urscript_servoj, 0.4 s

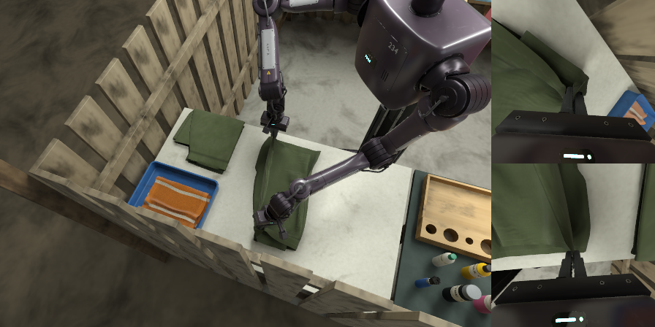R joints 83 33 -124 100 -52 -14 106, 409 -152 82, 5 1 -100, 74 -67 3, 4. L joints 18 -8 5 68 12 -60 66, 621 203 59, 40 -2 -91, 90 -14 40, 2. Torso joints 879. Base. Camera 685 505 1211, -9 -45 -89, -93 36 -9
servoj([1.4437, 0.5771, -2.1659, 1.7408, -0.8992, -0.2495, 1.8568]) # right
rq_move(246) # right
servoj([0.3113, -0.1320, 0.0791, 1.1811, 0.2123, -1.0550, 1.1533]) # left
rq_move(250) # left
set_torso([0.879])
set_base([0.000, 0.000, 0.0000])

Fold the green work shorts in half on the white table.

servoj([1.3848, 0.5470, -2.1753, 1.6250, -0.8705, -0.2001, 1.7933]) # right
rq_move(241) # right
servoj([0.4059, -0.1394, 0.0945, 1.0452, 0.2842, -1.0784, 1.2190]) # left
rq_move(255) # left
